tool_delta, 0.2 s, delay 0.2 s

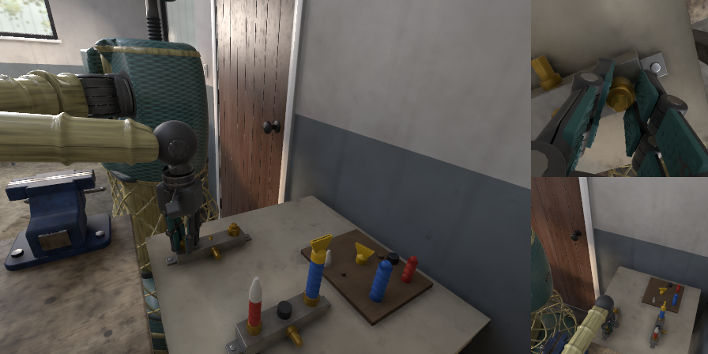R -165 383 471, 1 100 0, -99 1 16, 21. Base. Camera 434, 2 41 91, 100 -5 0

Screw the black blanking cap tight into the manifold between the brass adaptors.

R500500498500500503515 B500500500
